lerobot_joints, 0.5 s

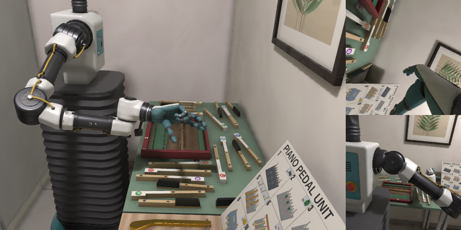R joints -19 61 107 -45 -26 29, 495 -478 219, 66 -72 -22, 75 65 13, 96, tips 15 -12 123, 23 106 124, 6 106 125, -10 40 66, -21 39 60. Torso joints 354. Base. Camera 505 -1317 665, -7 91 -42, 100 8 2
{"j1.pos": -18.7, "j2.pos": 61.4, "j3.pos": 106.6, "j4.pos": -44.6, "j5.pos": -26.0, "j6.pos": 29.4, "grip.pos": 100, "thumb_x.pos": 15.1, "thumb_y.pos": -12.3, "thumb_z.pos": 123.0, "index_x.pos": 23.2, "index_y.pos": 105.6, "index_z.pos": 124.3, "middle_x.pos": 6.1, "middle_y.pos": 106.3, "middle_z.pos": 125.3, "ring_x.pos": -9.7, "ring_y.pos": 40.1, "ring_z.pos": 66.3, "little_x.pos": -21.5, "little_y.pos": 38.5, "little_z.pos": 59.9, "t1.pos": 353.5, "forward.pos": 0.0, "left.pos": 0.0, "turn_left.pos": 0.0}

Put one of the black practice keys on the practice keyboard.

{"j1.pos": -11.2, "j2.pos": 59.2, "j3.pos": 108.3, "j4.pos": -17.1, "j5.pos": -50.8, "j6.pos": 45.9, "grip.pos": 100, "thumb_x.pos": 14.9, "thumb_y.pos": -12.0, "thumb_z.pos": 123.1, "index_x.pos": 22.6, "index_y.pos": 105.6, "index_z.pos": 124.2, "middle_x.pos": 5.5, "middle_y.pos": 106.3, "middle_z.pos": 125.3, "ring_x.pos": -9.8, "ring_y.pos": 40.2, "ring_z.pos": 66.2, "little_x.pos": -21.3, "little_y.pos": 38.5, "little_z.pos": 59.8, "t1.pos": 353.6, "forward.pos": 0.0, "left.pos": 0.0, "turn_left.pos": 0.0}
